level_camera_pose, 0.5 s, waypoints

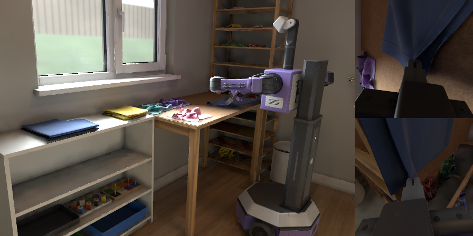R 721 409 2385, -39 68 62, -59 -70 39, 2. L 392 426 2104, -47 69 55, 58 71 -40, 4. Base. Camera 1243, 1 25 97, 100 -3 0
R680602846461568562441430539002 L598606776453569555558571460004 B500500500

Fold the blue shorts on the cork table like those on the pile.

R685608843455564562444426536005 L599608775449566556556574463005
